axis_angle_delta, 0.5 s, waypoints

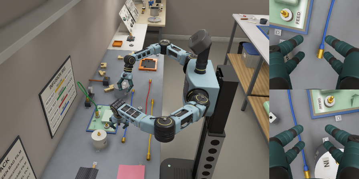R 533 -161 1021, 12 43 -89, 99 -15 5, 39, tips 19 -27 131, 19 28 131, -19 27 131, -19 -27 131. L 509 195 1009, 7 -34 -94, -98 -20 -1, 38, tips 18 27 131, 19 -27 131, -19 -27 131, -19 27 131. Base. Camera 292 1193 1986, 10 -81 -57, -99 -12 0

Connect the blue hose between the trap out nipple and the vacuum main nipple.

right position: -4.9 -1.3 -3.9; rotation: -0.94 0.16 0.31 29.0; gripper: 3.8; thumb: 0.0 0.0 0.0; index: 0.0 0.0 0.0; middle: 0.0 0.0 0.0; ring: 0.0 0.0 0.0
left position: -3.1 2.2 -2.9; rotation: 0.90 0.11 -0.41 23.3; gripper: 3.9; thumb: 0.0 0.0 0.0; index: 0.0 0.0 0.0; middle: 0.0 0.0 0.0; ring: 0.0 0.0 0.0
